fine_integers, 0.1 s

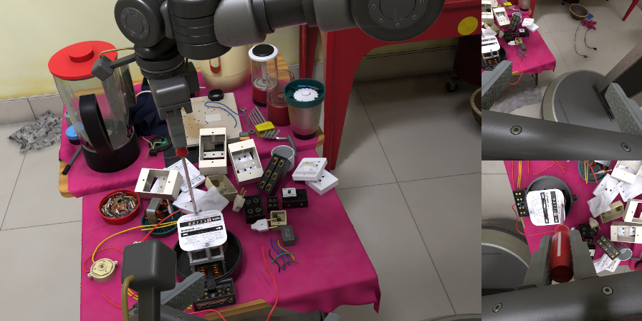R 459 -378 288, 0 0 -100, 22 -98 0, 20. L 369 45 428, -45 -74 -49, -87 50 5, 110. Camera 371 296 808, -1 -75 -66, -99 8 -9
45908,-37757,28766,31201,3489,6,2021,36888,4544,42790,11000,-18349,5781,11000

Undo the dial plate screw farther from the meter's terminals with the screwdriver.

45721,-37639,28752,29285,11327,16,0,36879,4543,42793,11000,-18351,5782,11000
